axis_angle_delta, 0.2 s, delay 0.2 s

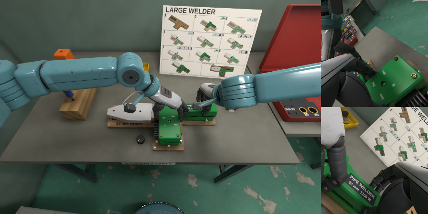R 514 -117 834, 0 1 -100, 99 11 0, 37, tips 15 20 124, 24 72 125, 6 72 125. L 456 7 835, -1 0 -100, -11 99 1, 67, tips 15 -9 125, 24 -91 128, 7 -91 125. Base. Head 6 53. Camera 178 7 1265, 59 6 -80, 10 -100 0

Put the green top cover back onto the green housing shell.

right position: 0.0 0.0 -0.1; rotation: -0.23 -0.32 0.92 0.2; gripper: 2.2; thumb: 0.5 4.3 -1.7; index: -0.3 -2.3 -0.7; middle: -0.1 -2.3 -0.9
left position: 0.1 -0.1 -0.1; gripper: 5.3; thumb: 0.2 -4.4 -1.1; index: -0.1 1.5 0.1; middle: -0.1 2.7 -0.5
base: 0.0 0.0 0.0
head: 0.1 0.0
